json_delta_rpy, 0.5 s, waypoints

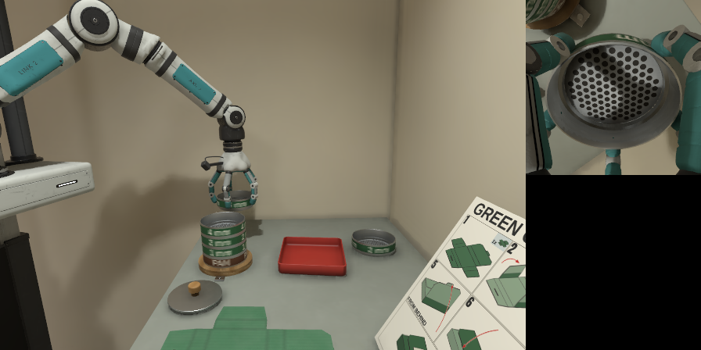R 455 472 959, 0 -1 -100, -9 100 -1, 114, tips 0 -66 147, 62 -21 147, 39 52 147, -38 52 147, -61 -21 147. Base. Camera 882 -397 1240, -35 91 -21, 94 35 -4

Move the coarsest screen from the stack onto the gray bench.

{"arm": {"position": {"x": -4.2, "y": 17.7, "z": -97.3}, "rotation": {"roll": 0.3, "pitch": -0.3, "yaw": 1.5}, "grip": 0.63, "thumb": {"thumb_x": 0.0, "thumb_y": 10.0, "thumb_z": -0.4}, "index": {"index_x": -19.6, "index_y": 7.5, "index_z": -1.1}, "middle": {"middle_x": -12.4, "middle_y": -15.2, "middle_z": -0.5}, "ring": {"ring_x": 12.8, "ring_y": -16.9, "ring_z": -1.1}, "little": {"little_x": 20.0, "little_y": 9.0, "little_z": -1.0}}}
